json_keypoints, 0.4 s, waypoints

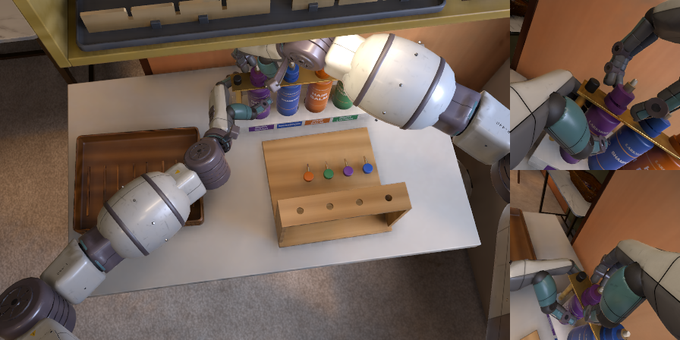R 835 -1 224, 0 -1 -100, 78 62 -1, 45, tips 21 25 153, 30 91 154, 6 91 155. L 840 1 133, 43 -81 -41, -88 -47 0, 46, tips 22 -23 153, 30 -88 155, 6 -90 155. Base. Camera 263 77 1195, 33 -4 -94, -13 -99 0
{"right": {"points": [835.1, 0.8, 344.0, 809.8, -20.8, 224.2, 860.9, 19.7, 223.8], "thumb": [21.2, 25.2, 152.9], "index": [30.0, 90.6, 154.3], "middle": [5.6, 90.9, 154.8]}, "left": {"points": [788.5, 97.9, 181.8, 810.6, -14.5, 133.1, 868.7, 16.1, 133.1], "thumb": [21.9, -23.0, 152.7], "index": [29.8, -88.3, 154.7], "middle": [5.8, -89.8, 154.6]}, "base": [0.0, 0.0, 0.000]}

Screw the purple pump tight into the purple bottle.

{"right": {"points": [836.8, -3.3, 344.4, 827.9, -34.5, 224.4, 846.2, 28.0, 224.5], "thumb": [21.2, 25.5, 153.6], "index": [30.0, 90.3, 154.2], "middle": [5.6, 90.8, 155.0]}, "left": {"points": [788.9, 97.8, 181.5, 817.5, -11.1, 132.9, 862.4, 12.5, 132.8], "thumb": [25.9, -60.1, 141.7], "index": [29.4, -64.3, 147.7], "middle": [6.3, -77.7, 151.2]}, "base": [0.1, -0.1, 0.000]}
